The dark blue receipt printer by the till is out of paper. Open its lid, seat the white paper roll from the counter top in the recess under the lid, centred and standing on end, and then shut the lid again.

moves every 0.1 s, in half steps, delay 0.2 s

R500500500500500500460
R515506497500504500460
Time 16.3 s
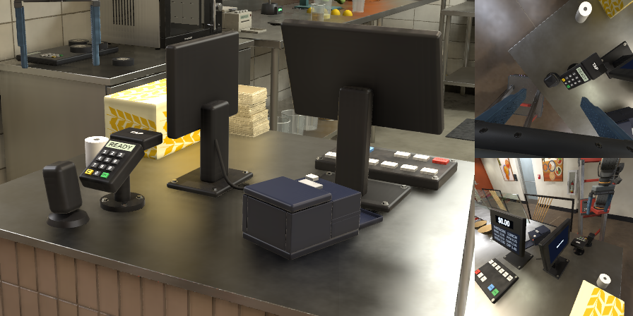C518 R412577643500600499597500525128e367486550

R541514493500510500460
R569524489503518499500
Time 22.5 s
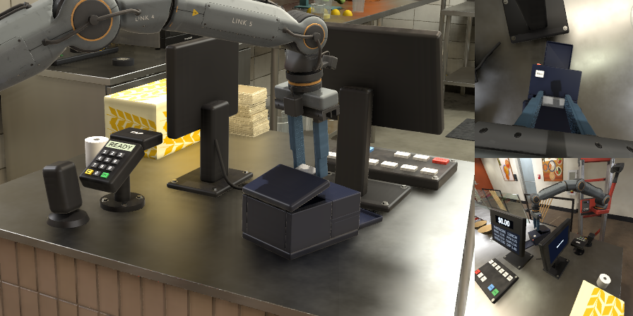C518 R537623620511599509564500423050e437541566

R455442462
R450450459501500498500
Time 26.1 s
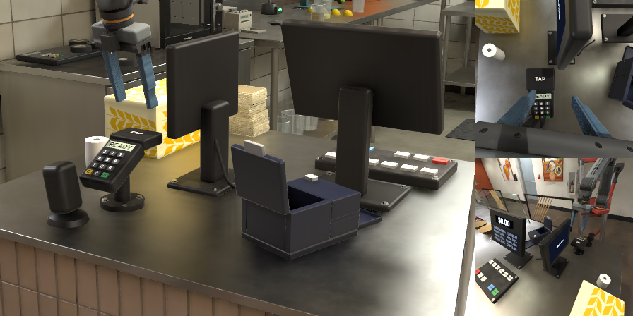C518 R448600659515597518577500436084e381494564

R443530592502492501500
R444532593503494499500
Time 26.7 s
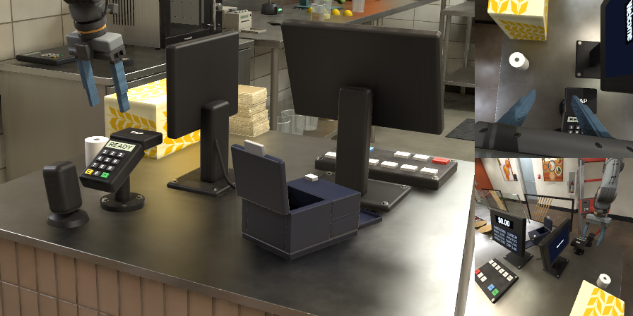C518 R428610691514597520581500442084e379505583

R458546593503492499500
R458546593503494499500
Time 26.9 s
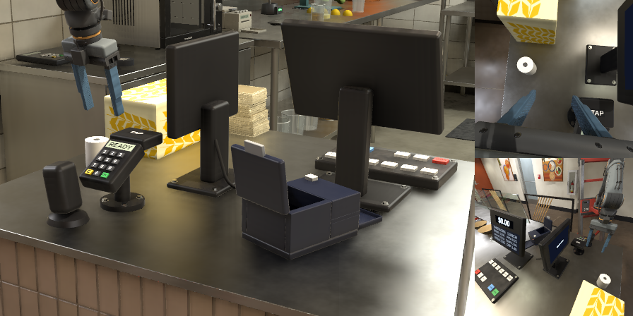C518 R424615701514597520582500443084e379511590

R459546592503494499500
R461544591503494499500
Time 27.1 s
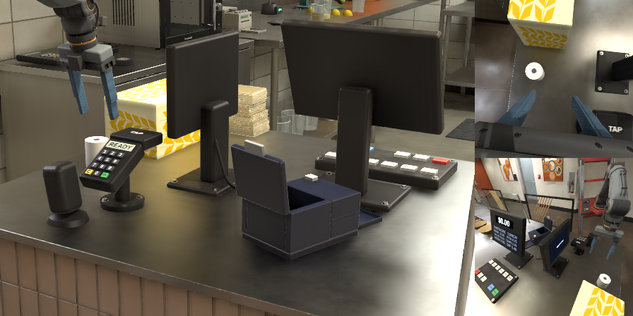C518 R419620711513597521584500446084e378518598

R467536573503494499500
R476526553
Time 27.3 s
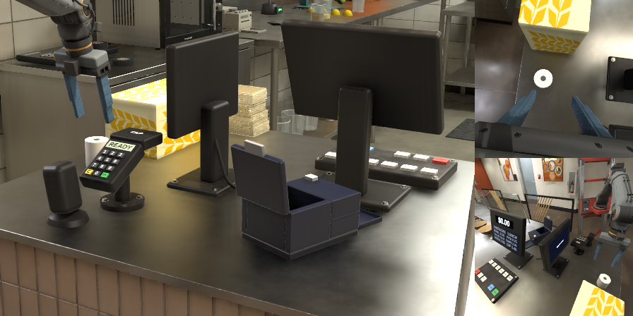C518 R415625721513597521585500447084e377527605

R488512528
hold
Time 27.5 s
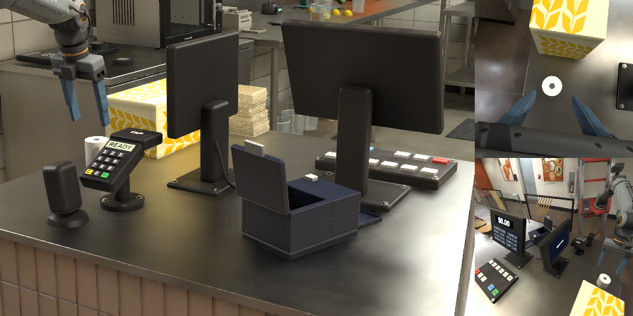C518 R412628728513597522586500449084e376536611

hold
hold
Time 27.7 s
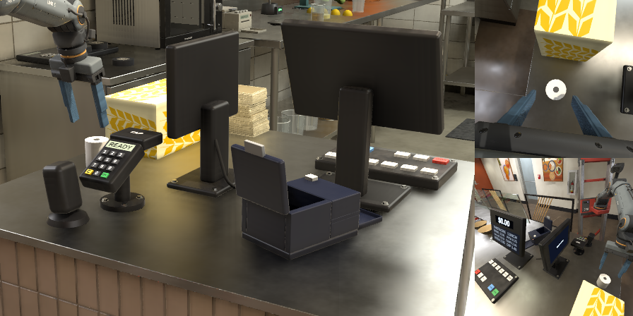C518 R411629730513597522586500449084e376540614

R507522504
R513544510
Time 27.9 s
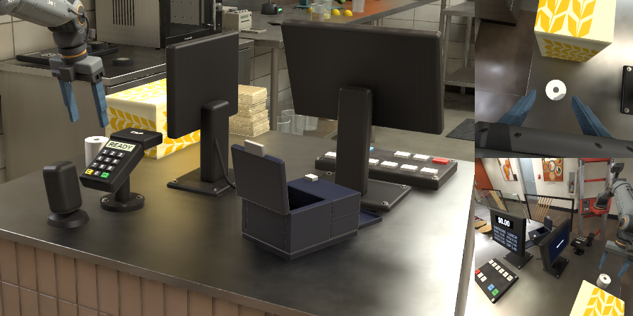C518 R411629730513597523586500449084e376540613

R514560512
R511556513
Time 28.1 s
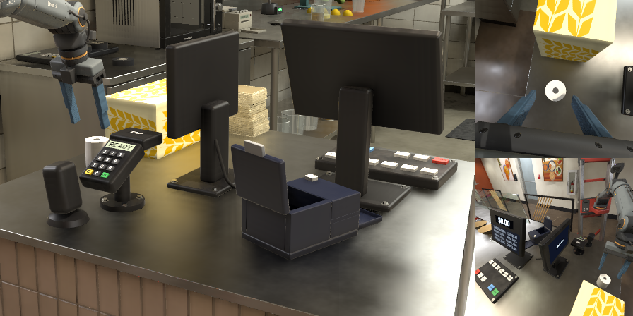C518 R412632731513597523586500449084e376541614

R509552512
R506542510
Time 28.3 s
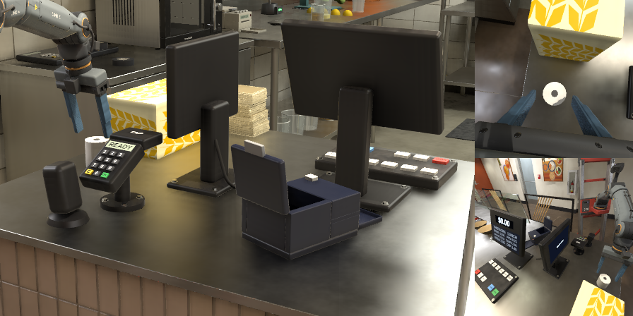C518 R413638732513597522586500449084e377546616

R503522506
hold
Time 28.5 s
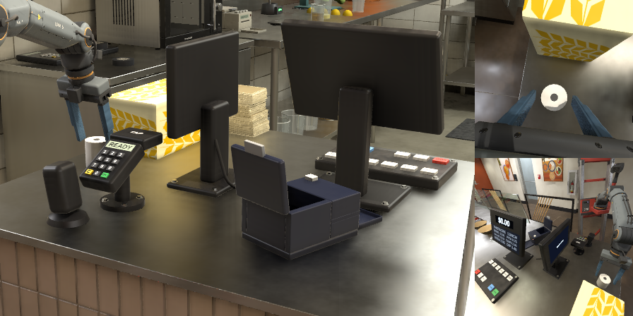C518 R414644733513597522586500449084e378550617

R500500500
R500500500500500500493
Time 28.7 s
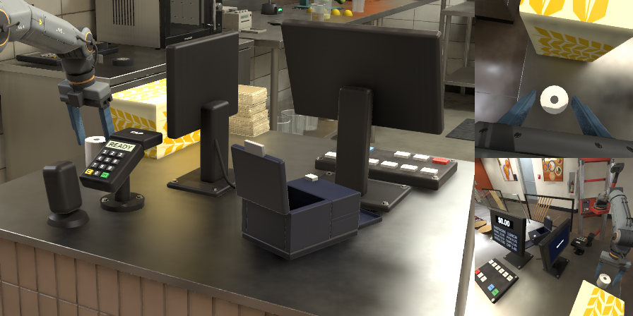C518 R414646734513597523586500449084e378553618

hold
R500502500
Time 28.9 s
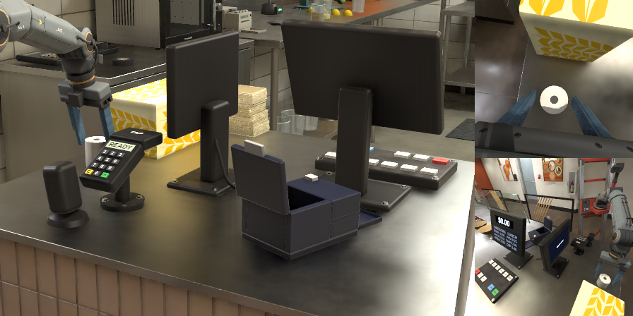C518 R414646734513597523586500449084e378553618

hold
R500500500500500500493
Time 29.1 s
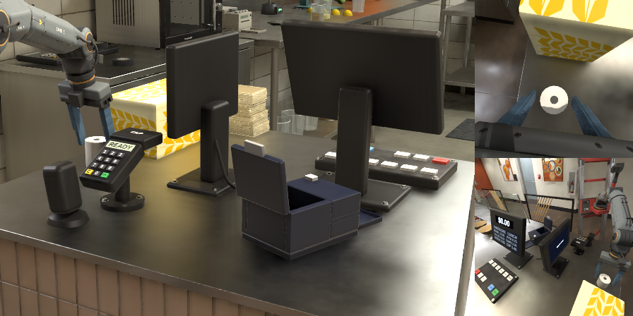C518 R414646734513597523586500449080e378553618

hold
R500500500500500500493
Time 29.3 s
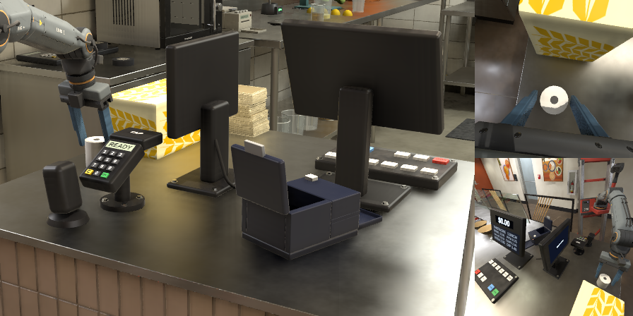C518 R414646734513597523586500449070e378553618

hold
R500500500500500500493
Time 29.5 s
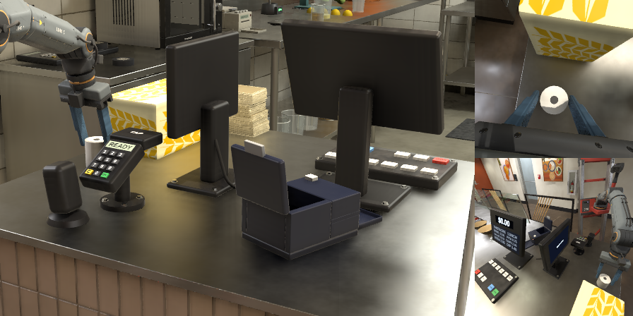C518 R414646734513597523586500449063e378553618

hold
R500498500500500500493
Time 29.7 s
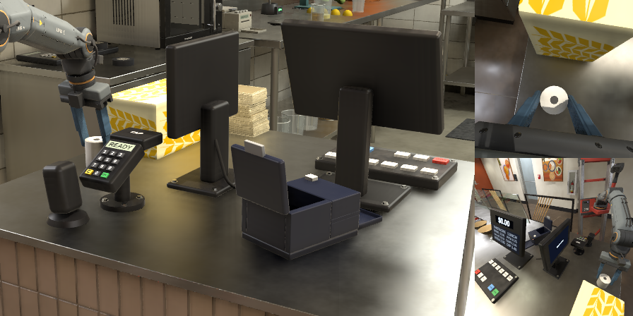C518 R414646734513597523586500449059e378553618

hold
hold
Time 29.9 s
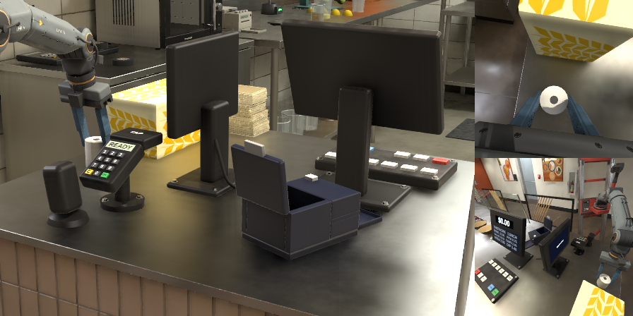C518 R414646734513597523586500449059e378553618

hold
hold
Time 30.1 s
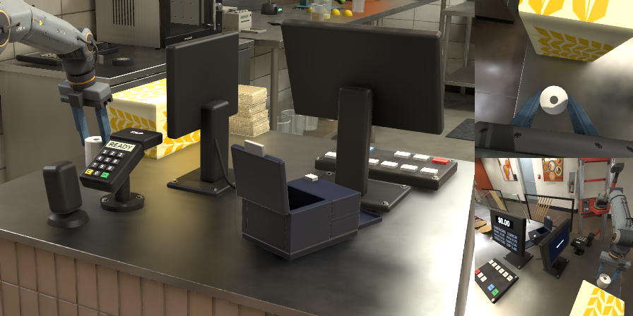C518 R414646734513597523586500449059e378553618

hold
R498498499
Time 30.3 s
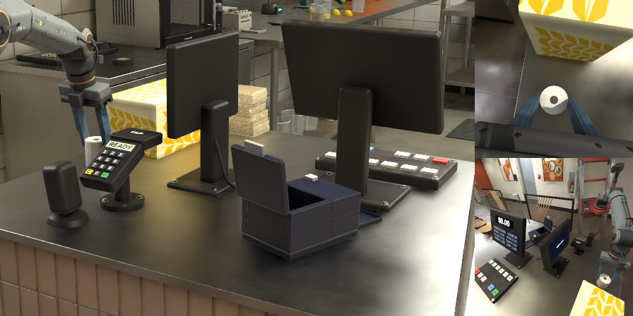C518 R414646734513597523586500449059e378553618

hold
hold
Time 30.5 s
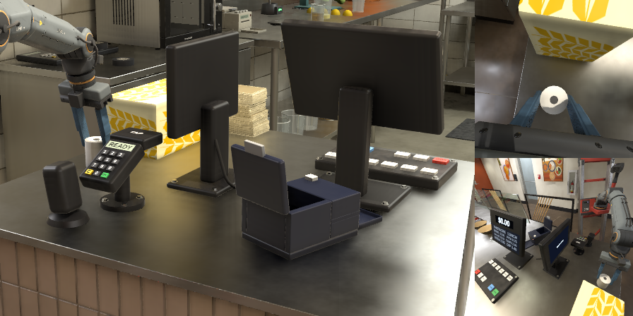C518 R414646734513597523586500449059e378553618

R500498500
hold
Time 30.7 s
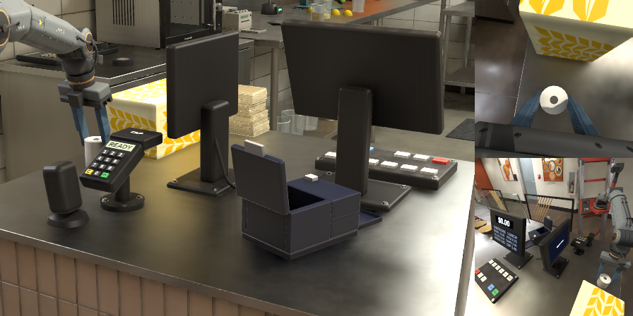C518 R414646734513597523586500449059e378553618

R500494500
R499472497
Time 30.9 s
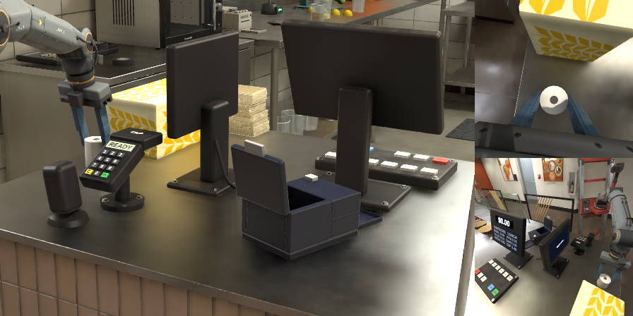C518 R414646734513597523586500449059e378553618

R500444493
R499414481500502500500
